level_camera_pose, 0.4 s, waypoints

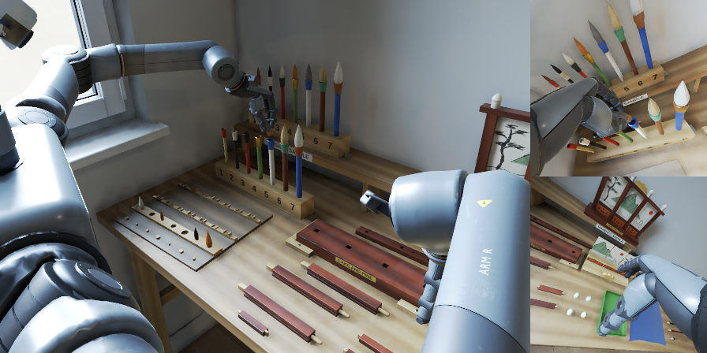R 239 449 439, 0 100 0, 87 0 50, 96, tips 17 -13 122, 29 106 123, 6 107 125, -18 107 121. L -18 470 1121, 15 99 -8, -57 2 -82, 9, tips 16 -34 124, 25 -60 125, 6 -58 124, -14 -43 56. Base. Camera 711, -2 49 87, 100 5 0
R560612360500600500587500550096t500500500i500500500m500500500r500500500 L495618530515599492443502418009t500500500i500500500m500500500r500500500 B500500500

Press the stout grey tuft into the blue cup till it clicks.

L496619529514599493444502417000t502488496i499508497m500505497
